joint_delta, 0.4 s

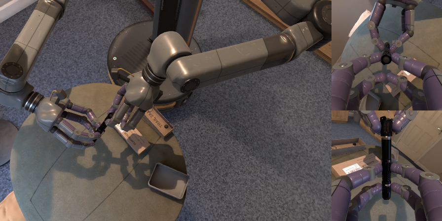R joints 50 -11 -34 51 85 -80 -18, 647 293 101, -31 88 -37, 74 46 48, 11, tips 23 -15 175, 22 15 175, -22 16 175, -22 -18 175. L joints -37 77 37 124 -108 58 -117, 576 329 170, 59 -14 -79, -69 -60 -41, 16, tips 22 16 176, 22 -19 176, -22 -10 172, -22 8 173. Torso joints 538. Camera 731 563 894, -35 -19 -92, -67 74 10

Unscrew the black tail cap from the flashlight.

R500500500501500500500489t500524488i499465480m499462478r499535482 L546482455520475518954485t500492497i500511496m500499501r500501500
